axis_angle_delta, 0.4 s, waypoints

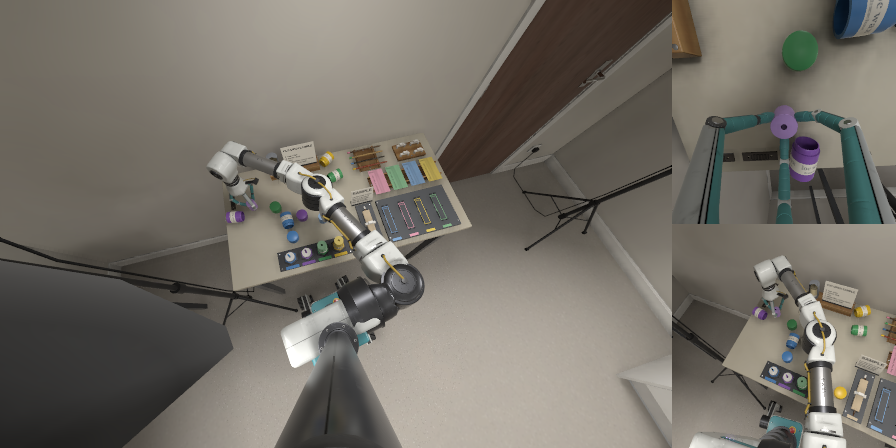R 650 140 57, 0 0 -100, -73 68 0, 33, tips 0 -22 199, 20 12 199, -20 12 199. Camera 51 -25 1016, 32 -15 -93, -42 -91 0

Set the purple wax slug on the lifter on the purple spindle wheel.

position: -13.0 -6.1 6.2; rotation: -0.01 0.01 1.00 9.3; gripper: 1.9; thumb: 0.0 1.3 -0.4; index: -1.6 -1.0 -0.5; middle: 1.6 -1.1 -0.6
